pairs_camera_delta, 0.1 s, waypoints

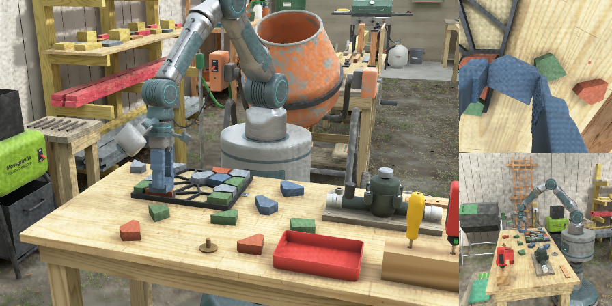R -194 84 1420, -4 98 18, -23 17 -96, 60. Base. Camera 625, -1 -95 -33

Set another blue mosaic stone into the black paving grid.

position x=+92 y=-3 z=+27 rotation rx=+0.3 ry=+4.8 rz=+1.1 grip=-10 | base forward=+0 left=-1 turn_left=+0.0
